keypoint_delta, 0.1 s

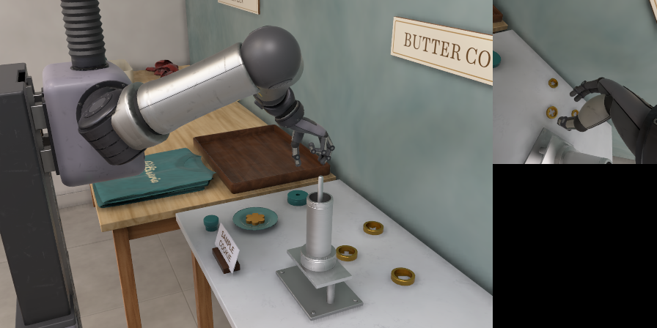R 129 459 1051, 0 100 -1, 97 0 24, 43, tips 12 12 105, 20 67 105, 5 67 105, -9 34 55. Base. Camera 1488, -1 40 91, 100 3 0

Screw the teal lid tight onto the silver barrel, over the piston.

R499538570497500490503499513t500497500i500504500m500504500r500500500 B500500500
